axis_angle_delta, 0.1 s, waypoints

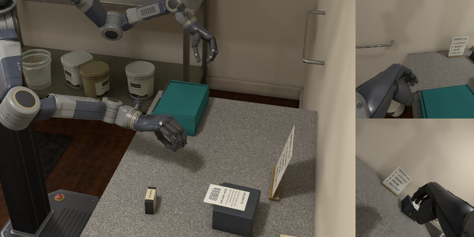R 638 -227 118, 68 -20 -70, 72 0 70, 23, tips 15 28 124, 21 66 126, 4 66 126, -13 65 122, -28 68 109. L 613 230 173, 10 -57 -81, -99 -17 0, 20, tips 15 -29 124, 21 -64 125, 4 -64 125, -13 -65 122, -28 -67 109. Base. Camera 948 -1370 1031, -22 79 -57, 97 26 0

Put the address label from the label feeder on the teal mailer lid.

right position: 4.9 -8.2 -1.2; rotation: -0.41 -0.52 -0.75 7.0; gripper: 2.2; thumb: 0.0 0.0 0.0; index: 0.0 0.0 0.0; middle: 0.0 0.1 0.0; ring: 0.0 0.0 0.0; little: 0.0 0.0 0.0
left position: 0.0 0.0 0.0; rotation: -0.19 -0.85 0.49 0.6; gripper: 1.9; thumb: 0.0 0.0 0.0; index: 0.0 0.0 0.0; middle: 0.0 0.0 0.0; ring: 0.0 0.0 0.0; little: 0.0 0.0 0.0
base: 0.0 0.0 0.0
